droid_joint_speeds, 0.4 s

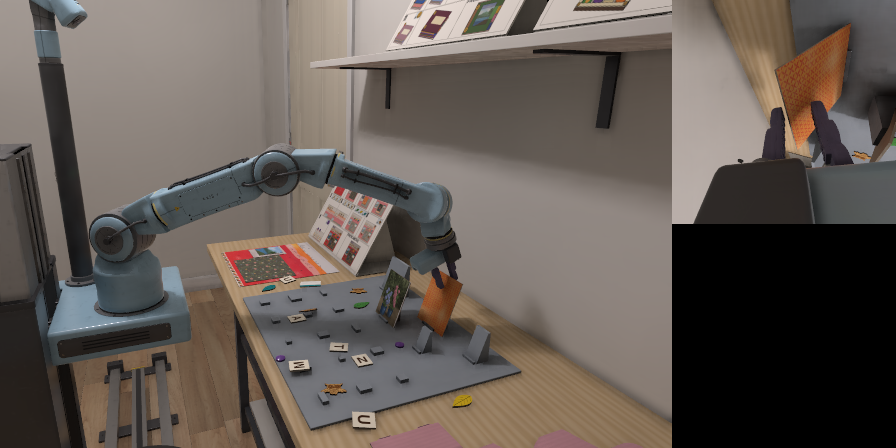R joints 30 62 4 47 -8 62 41, 744 -330 126, 38 0 -93, -93 0 -38, 28. Torso joints 500. Base. Camera 114 -1167 541, 37 89 -28, 93 -38 0

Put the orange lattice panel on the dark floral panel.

[-0.09, 0.04, -0.22, -0.18, -0.33, 0.70, -0.14, 0.76, 0.000, 0.000, 0.000, 0.000]
